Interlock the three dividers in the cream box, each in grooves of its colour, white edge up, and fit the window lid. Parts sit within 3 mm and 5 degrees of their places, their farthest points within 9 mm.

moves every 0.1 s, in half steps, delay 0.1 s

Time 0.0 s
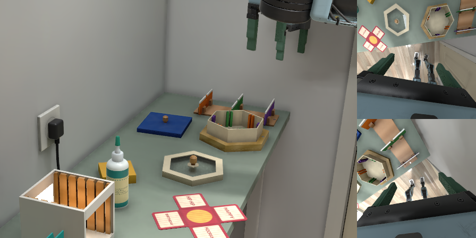C522 R589614675500600500566500575110e660584657 L557587595500600501566499575110e552543518

hold
B501501501
B502504503
B505508506
B508513508
B510517511
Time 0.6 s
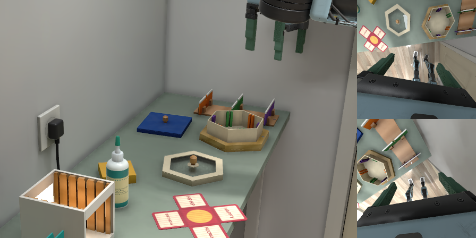C522 R584614672499600500564500576110e655584655 L553587593500600501565499576110e549543515

B512521514
B514524517
B516527519
B517530521
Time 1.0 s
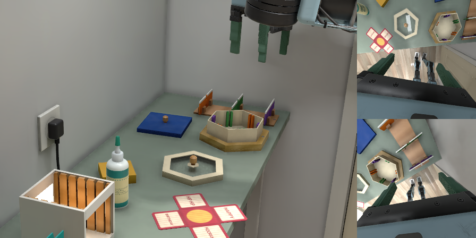C522 R568614664500600500561500579110e640584650 L541587583500600501561499579110e541543505

B519532523
B520535524
B521537525
B522538526
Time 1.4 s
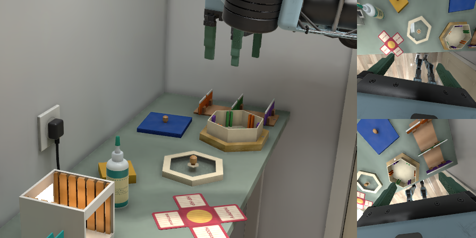C522 R544614650500600500555500584110e617584642 L523587567500600501555499583110e529543490

B522539527
B522539527
B522539527
B523539527
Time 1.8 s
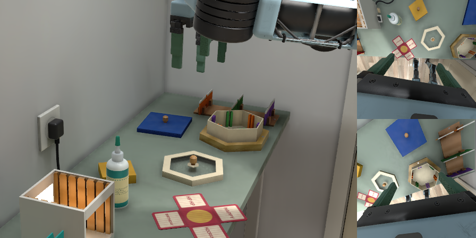C522 R522614635500600500549500587110e592584630 L507587550500600501549499587110e517543472

B522538526
B521536525
B520534524
B519532522
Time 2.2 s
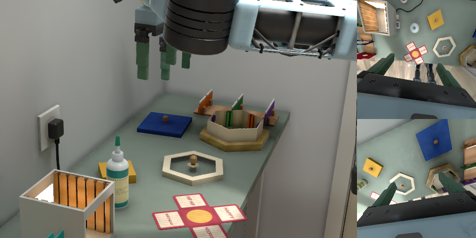C522 R499614616500600500542500591110e570584617 L490587531500600501542499591110e507543454

B517530520
B515527519
B513523517
B511519514
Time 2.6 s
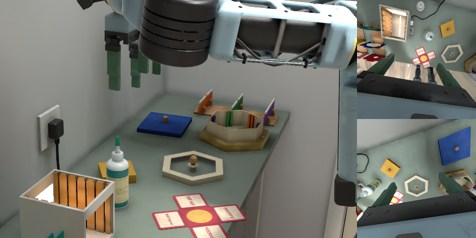C522 R481614599500600500536500593110e554584607 L478587513500600501536499593110e500543440

B509515510
B507512508
B505508505
hold
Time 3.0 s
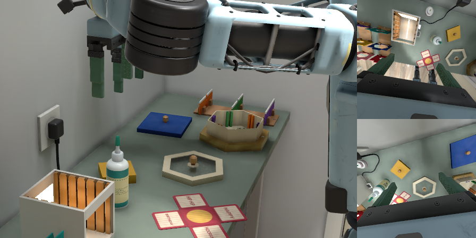C522 R474614592500600500534500594110e547584601 L474587507500600501534499594110e497543433

hold
hold
E495500
E474500
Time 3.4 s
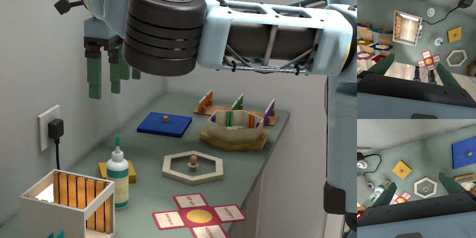C522 R474614592500600500534500594110e547584601 L474587507500600501534499594110e497543433

E442501
E409502
E389502
E386502
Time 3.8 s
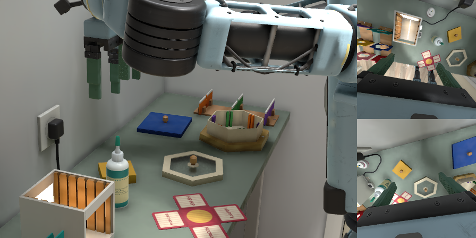C522 R474614592500600500533500594110e547584601 L473587506500600501534499594110e497543433

E403502
E435501
hold
hold
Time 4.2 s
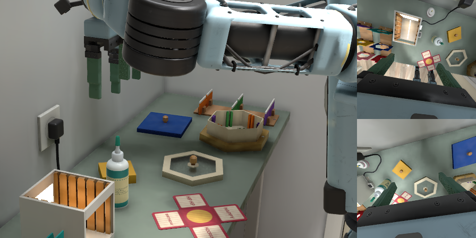C522 R474614592500600500533500594110e547584601 L473587506500600501534499594110e497543433

hold
hold
hold
hold
R520506523500512500460
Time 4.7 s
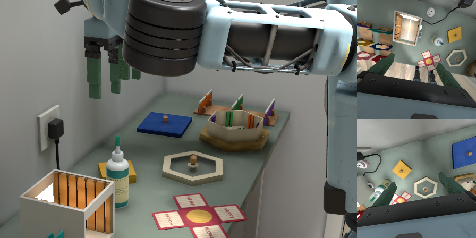C522 R474614592500600500533500594110e547584601 L473587506500600501534499594110e497543433

R542514549500524500460e534534545
R557522569500532500460e551534571
R565522576500534500460e560528583
R569522578499536498460e566524581
